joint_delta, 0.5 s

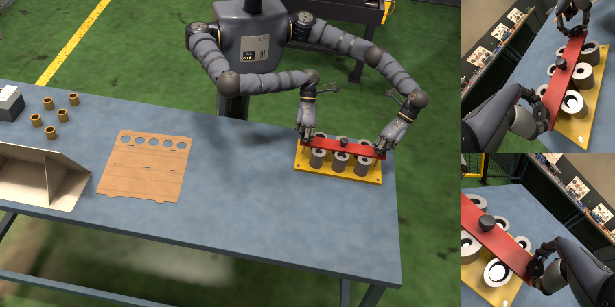R joints 92 -3 -93 90 57 -100 109, 508 106 119, 0 0 -100, 95 -31 0, 31, tips 9 23 124, 25 68 125, 5 69 125, -10 41 58, -21 40 53. L joints 80 51 -71 57 111 -77 -62, 636 364 120, 1 0 -100, -44 90 0, 31, tips 21 -24 124, 24 -69 126, 6 -70 125, -10 -41 58, -21 -40 53. Torso joints 682. Base. Camera 1678 -593 1371, -66 22 -72, 27 96 5

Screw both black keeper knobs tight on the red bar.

R494476506467509452561484t514541483i497480493m500480491r499502497l500501498 L517465488430526437397485t496460483i497522492m499521491r499499498l500499498 B500500500
